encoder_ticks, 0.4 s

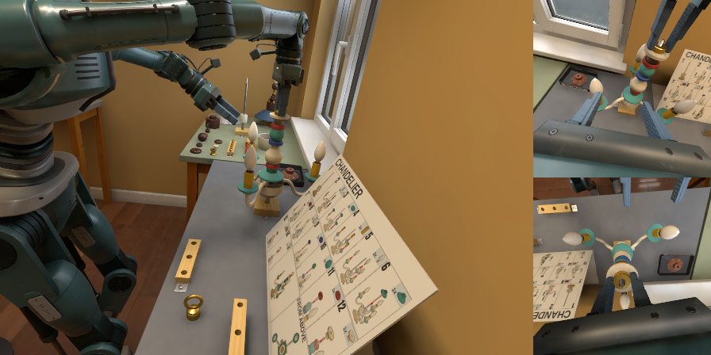R joints 103 -6 -98 41 -74 94 51, 569 24 323, -1 0 -100, 8 100 0, 28. L joints 69 48 -80 137 22 -80 -105, 459 108 276, 81 -20 -56, -24 -97 -1, 69. Torso joints 466. Base. Camera 307 -727 483, 29 86 -42, 96 -26 12
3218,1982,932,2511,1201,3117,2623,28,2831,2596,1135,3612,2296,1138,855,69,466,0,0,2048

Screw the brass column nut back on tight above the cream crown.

3228,1980,907,2515,1221,3108,3174,0,2831,2596,1135,3612,2296,1138,855,69,466,0,0,2048
